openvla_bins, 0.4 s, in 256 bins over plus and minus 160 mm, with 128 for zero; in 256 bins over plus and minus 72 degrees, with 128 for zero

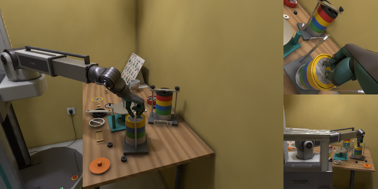R -31 101 820, 1 95 31, 92 -12 36, 7, tips 15 37 121, 24 58 122, 6 59 122, -8 30 68, -17 31 61. Base. Camera 1376, 0 -91 -40

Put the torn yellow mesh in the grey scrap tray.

119 80 112 128 127 127 0 128 128 128 128 128 128 128 128 128 128 128 129 128 128 128 128 128 128
